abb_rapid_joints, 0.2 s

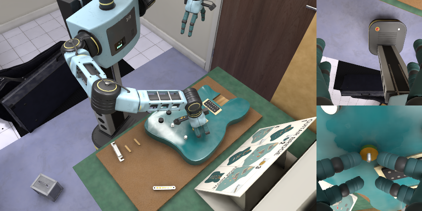R joints 97 31 -113 81 -80 58 89, 576 -120 67, 17 19 -97, -74 67 0, 16, tips 19 -16 109, 19 16 109, -19 15 109, -19 -15 109. L joints 140 61 -110 123 -57 98 -30, 350 217 300, 0 0 -100, 0 -100 0, 112, tips 19 66 131, 19 -66 131, -19 -66 131, -19 66 131. Torso joints 699. Base. Camera 765 -709 1016, -34 50 -80, 85 53 -3
T_ROB_R: MoveAbsJ [97.3,31.1,-112.5,80.8,-80.1,58.1,89.1], vmax, fine, tool0;
T_ROB_R: g_MoveTo 15.9;
T_ROB_R: Set_thumb [18.6,-16.0,108.5];
T_ROB_R: Set_index [18.6,16.1,108.7];
T_ROB_R: Set_middle [-18.6,15.2,108.7];
T_ROB_R: Set_ring [-18.6,-14.8,108.7];
T_ROB_L: MoveAbsJ [140.4,61.1,-110.0,122.8,-57.0,98.4,-30.0], vmax, fine, tool0;
T_ROB_L: g_MoveTo 111.7;
T_ROB_L: Set_thumb [18.6,66.1,131.0];
T_ROB_L: Set_index [18.6,-66.1,131.0];
T_ROB_L: Set_middle [-18.6,-66.1,131.0];
T_ROB_L: Set_ring [-18.6,66.1,131.0];
Set_torso [698.8];
Set_base [0.0,0.0,0.0];

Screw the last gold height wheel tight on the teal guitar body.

T_ROB_R: MoveAbsJ [92.5,30.4,-106.1,74.0,-72.7,65.5,44.2], vmax, fine, tool0;
T_ROB_R: g_MoveTo 15.7;
T_ROB_R: Set_thumb [18.6,-15.9,109.0];
T_ROB_R: Set_index [18.6,16.2,109.4];
T_ROB_R: Set_middle [-18.6,15.8,108.7];
T_ROB_R: Set_ring [-18.6,-15.5,108.7];
Set_base [0.0,0.1,0.0];
